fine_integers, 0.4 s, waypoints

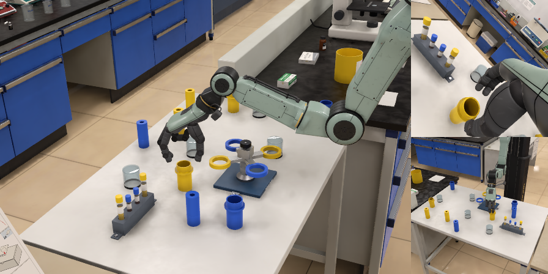R 563 358 941, 0 0 -100, 77 64 0, 65, tips 19 14 149, 31 98 150, 8 98 150, -13 49 80. Base. Camera -585 1250 1755, 68 -58 -46, -66 -75 -3
56273,35771,94057,13244,28454,24,6513,1917,1390,14861,3068,9782,14969,802,9844,14965,-1338,4867,7952,0,0,0

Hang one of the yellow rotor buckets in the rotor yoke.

56004,35979,91606,13244,28452,23,3492,1923,2950,14865,3070,8086,14973,801,8146,14968,-1336,4866,7962,17,0,3
